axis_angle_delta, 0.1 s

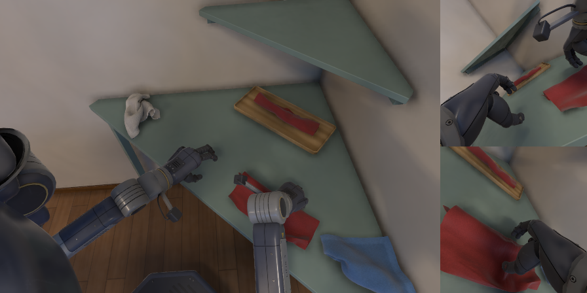R 501 -103 34, 2 0 -100, 100 -5 2, 64, tips 15 8 124, 23 87 125, 7 88 125, -10 41 66, -21 39 60. L 422 120 113, 58 -3 -82, -82 3 -58, 54, tips 15 -12 124, 23 -82 125, 6 -81 125, -10 -40 66, -22 -39 59. Base. Camera 163 -210 776, 41 42 -81, 67 -74 -5

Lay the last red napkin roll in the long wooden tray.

right position: 0.5 0.0 0.1; rotation: 0.36 0.47 0.81 0.9; gripper: 5.4; thumb: 0.0 0.6 0.0; index: 0.0 -0.5 0.0; middle: 0.0 -0.7 0.0; ring: 0.0 0.0 0.0; little: 0.1 0.0 0.0
left position: 0.0 0.0 0.0; gripper: 5.5; thumb: 0.0 0.0 0.0; index: 0.0 0.0 0.0; middle: 0.0 0.0 0.0; ring: 0.0 0.0 -0.1; little: 0.0 0.0 0.0
base: 0.0 0.0 0.0
